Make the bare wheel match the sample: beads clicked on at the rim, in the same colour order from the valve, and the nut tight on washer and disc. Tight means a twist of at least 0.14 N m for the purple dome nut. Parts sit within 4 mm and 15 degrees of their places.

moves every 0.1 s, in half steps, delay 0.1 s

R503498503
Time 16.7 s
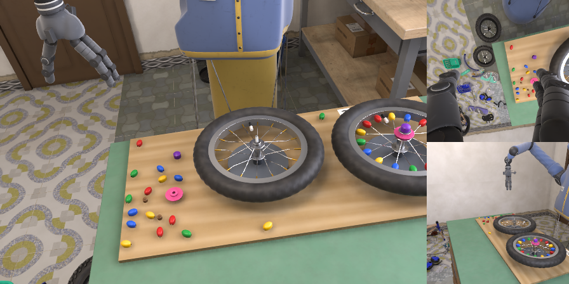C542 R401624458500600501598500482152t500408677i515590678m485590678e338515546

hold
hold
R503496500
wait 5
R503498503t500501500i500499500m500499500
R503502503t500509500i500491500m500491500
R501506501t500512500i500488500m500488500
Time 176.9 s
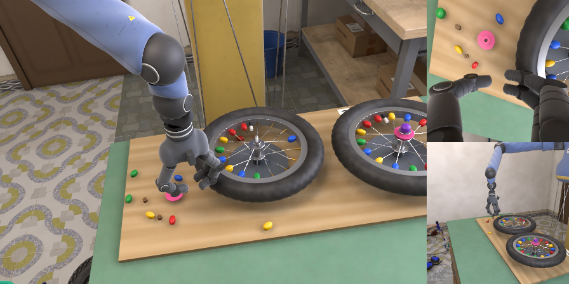C542 R468674400500600502588499547021t500477659i515521660m485521660e387529443

R446552482497488500500
R459542488497492500500
R472530493497494500500
R486514497497496500500
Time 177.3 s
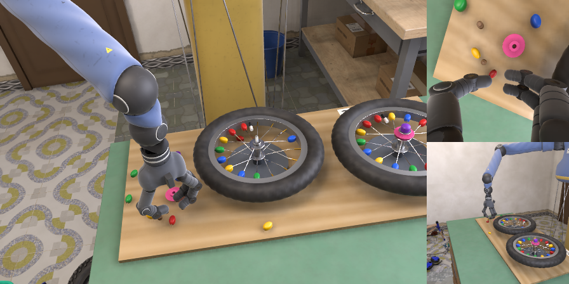C542 R455686396500600501583499555021t500477659i515521660m485521660e383534446

hold
hold
hold
R501504501499494501500
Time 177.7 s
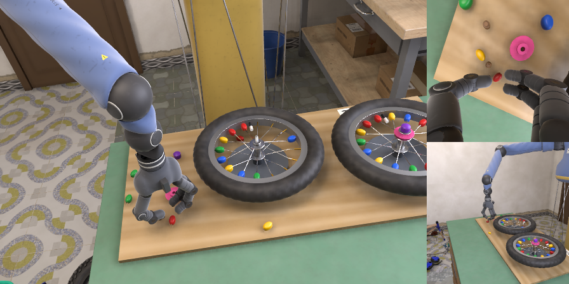C542 R453688395500600500582500557021t500477659i515521660m485521660e382535446

R499512501499490501500
R499514501500490500500
R499514501500492500500e512506495
R500512503
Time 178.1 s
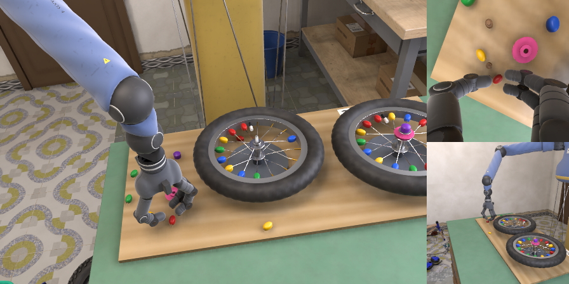C542 R453691395500600500579500561021t500477659i515521660m485521660e383536446

R501510501
R503508503
R503506503
hold
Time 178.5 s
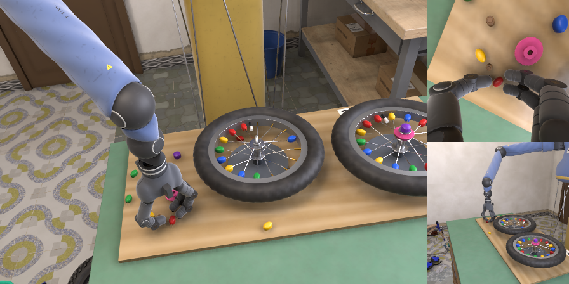C542 R453694395500600500578500562021t500477659i515521660m485521660e385537445

R501498501
Rt500505500i500496500m500496500
Rt500506500i500495500
Ri500495500m500496501
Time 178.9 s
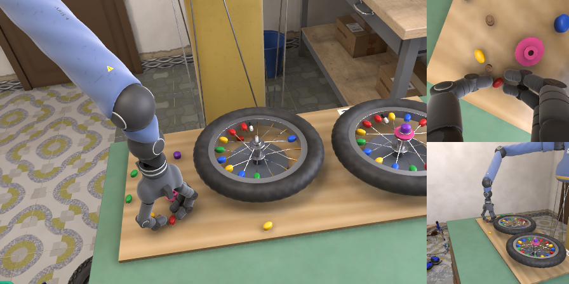C542 R453694395500600500578500562017t500480659i515519660m485519660e385538445

Rt500504500i500495500m500495500
Rt500503500i500495500m500495500
Rt500503500i500495500m500495500
Rt500498499i500495500m500500499
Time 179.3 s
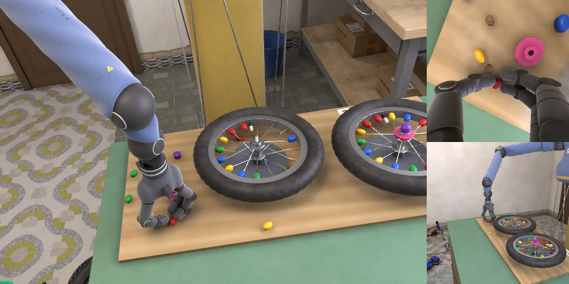C542 R453694395500600500578500562008t500484659i515513660m485515661e385538445

Ri500495500m500500499
Rt500501499i500500499m500498499
Rt500504499i500500499m500497499
Rt500506498i500499499m500496499
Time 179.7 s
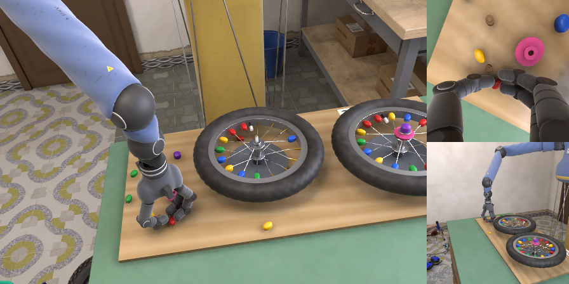C542 R453694395500600500578500562006t500483659i515509660m485515660e385538445

Rt500506497i500498499m500495498
hold
Ri500498499m500494497
hold
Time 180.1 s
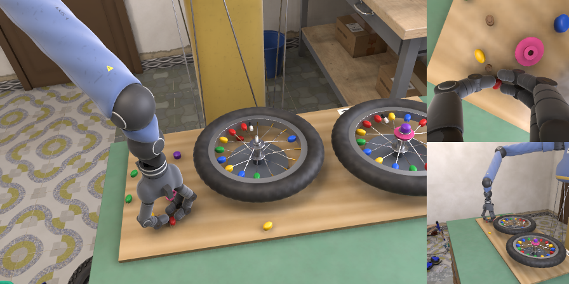C542 R453694395500600500578500562005t500484659i515508658m485515661e385538445

hold
Rt500503499i500501500m500497499
Rt500500499i500501500m500499500
Rt500498500i500502500m500502500
Rt500497500i500503500m500503500
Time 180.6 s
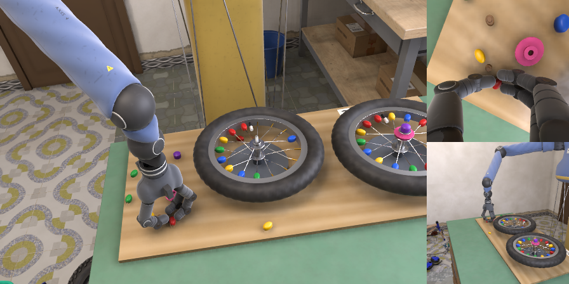C542 R453694395500600500578500562005t500484659i515508658m485515661e385538445

Rt500496500i500506500m500505500
Rt500496500i500510501
hold
Ri500506501
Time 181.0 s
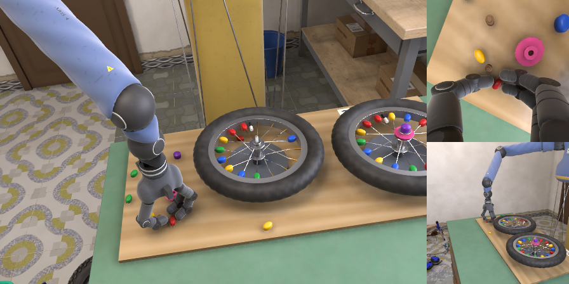C542 R453694395500600500578500562014t500480659i515514658m485519661e385538445

Ri500503501m500500499
hold
R501498501500504500500
R503498500500510500500
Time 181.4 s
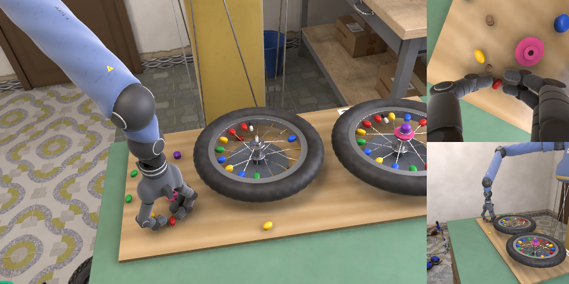C542 R453694395500600500578500562018t500479659i515519660m485520660e385538445

R504496499500516500500
R504496499500516500500
R503498500500512500500
hold
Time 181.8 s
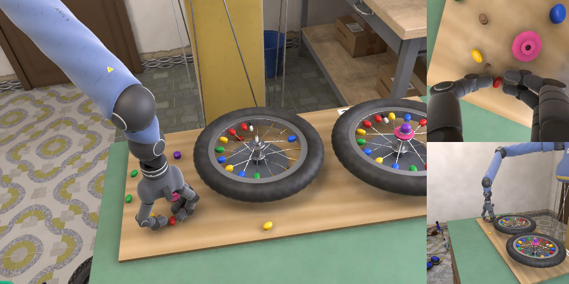C542 R453694394500600500584500555019t500479659i515520660m485520660e385539445

R501496501500502500500
hold
Rt500506500i500495500m500495500
hold
Ri500495500m500495500
